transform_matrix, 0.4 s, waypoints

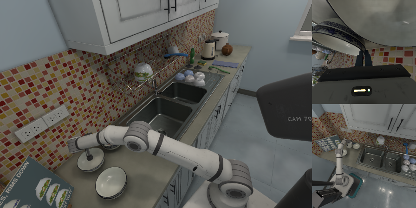R 771 263 895, 49 -56 -67, 49 81 -32, 4. Base. Camera -4 398 1630, 63 -50 -59, -67 -74 -8
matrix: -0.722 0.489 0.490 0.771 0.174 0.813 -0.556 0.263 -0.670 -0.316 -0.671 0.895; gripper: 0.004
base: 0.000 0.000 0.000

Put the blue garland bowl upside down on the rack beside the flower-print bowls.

matrix: -0.738 0.482 0.473 0.770 0.189 0.820 -0.540 0.257 -0.648 -0.309 -0.696 0.967; gripper: 0.000
